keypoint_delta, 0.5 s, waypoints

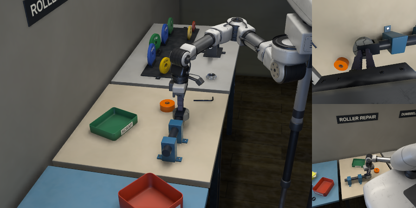R 61 881 1433, -1 100 0, -21 0 -98, 12. Base. Camera 984, -2 52 86, 100 5 0

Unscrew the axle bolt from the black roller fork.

R501500500468500509533500493 B500500500
